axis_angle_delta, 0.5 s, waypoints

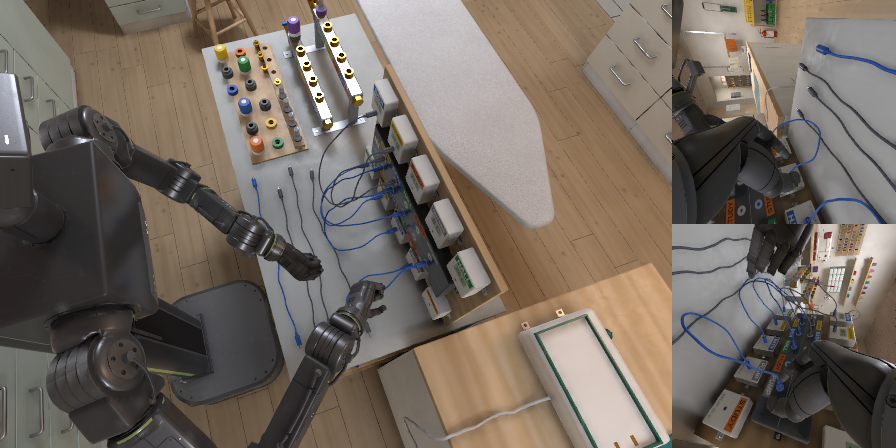R 536 -199 203, 73 -14 -67, 19 98 0, 13, tips 13 22 104, 13 57 106, 6 36 62, -9 34 55, -18 33 50. L 432 -51 119, 74 11 -67, -15 99 0, 11, tips 13 -23 104, 13 -56 105, 5 -36 62, -8 -34 55, -18 -33 50. Base. Camera 381 -347 1046, 13 38 -92, 95 -31 0

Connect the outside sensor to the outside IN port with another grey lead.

right position: -4.9 -7.4 -4.2; rotation: 0.00 0.01 -1.00 30.2; thumb: 0.0 -0.1 0.0; index: 0.0 0.0 0.0; middle: 0.0 0.0 -0.1; ring: 0.0 0.0 0.0; little: 0.1 0.0 -0.1
left position: -2.1 18.9 -0.2; rotation: 0.01 0.00 1.00 32.0; gripper: 1.1; thumb: 0.0 0.0 0.0; index: 0.0 0.0 0.0; middle: 0.0 0.0 0.0; ring: 0.0 0.0 0.0; little: 0.0 0.0 0.0
